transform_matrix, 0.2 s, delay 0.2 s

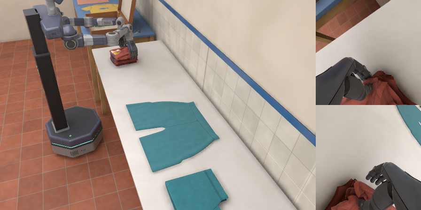R 609 -125 85, 0 31 -95, 7 -95 -31, 52, tips 15 13 124, 21 80 126, 4 81 125, -13 81 121, -28 83 109. L 615 49 83, -1 -62 -79, -8 -79 61, 2, tips 12 -41 122, 22 -57 125, 4 -59 126, -12 -51 122, -27 -53 109. Base. Camera -266 -2126 1226, 39 69 -62, 88 -48 1
right matrix: 0.998 0.069 -0.002 0.609 0.066 -0.949 0.308 -0.125 0.019 -0.308 -0.951 0.085; gripper: 0.052; thumb: 0.015 0.013 0.124; index: 0.021 0.080 0.126; middle: 0.004 0.081 0.125; ring: -0.013 0.081 0.121; little: -0.028 0.083 0.109
left matrix: 0.997 -0.077 -0.006 0.615 -0.064 -0.785 -0.616 0.049 0.043 0.614 -0.788 0.083; gripper: 0.002; thumb: 0.012 -0.041 0.122; index: 0.022 -0.057 0.125; middle: 0.004 -0.059 0.126; ring: -0.012 -0.051 0.122; little: -0.027 -0.053 0.109
base: 0.000 0.000 0.000

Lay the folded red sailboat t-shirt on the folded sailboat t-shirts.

right matrix: 0.998 0.068 -0.003 0.610 0.066 -0.949 0.309 -0.129 0.019 -0.308 -0.951 0.096; gripper: 0.062; thumb: 0.015 0.008 0.124; index: 0.021 0.086 0.126; middle: 0.004 0.086 0.125; ring: -0.013 0.086 0.121; little: -0.028 0.088 0.109
left matrix: 0.997 -0.076 -0.006 0.615 -0.064 -0.786 -0.615 0.049 0.042 0.613 -0.789 0.083; gripper: 0.000; thumb: 0.018 -0.057 0.116; index: 0.021 -0.046 0.121; middle: 0.005 -0.052 0.122
